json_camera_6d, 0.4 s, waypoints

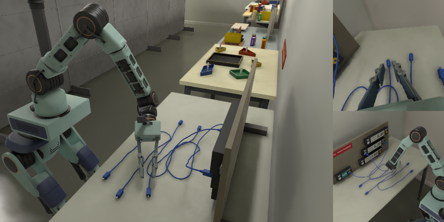R -65 212 884, 3 91 -42, -100 1 -6, 28. Base. Camera 666, 2 -88 -48
{"arm": {"position": [-0.065, 0.212, 0.884], "rotation": [0.046, -0.423, -0.905, -0.998, 0.008, -0.055], "gripper": 0.028}, "base": [0.000, 0.000, 0.000]}

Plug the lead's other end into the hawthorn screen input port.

{"arm": {"position": [-0.061, 0.253, 0.869], "rotation": [0.026, -0.427, -0.904, -1.000, -0.007, -0.025], "gripper": 0.028}, "base": [0.000, 0.000, 0.000]}
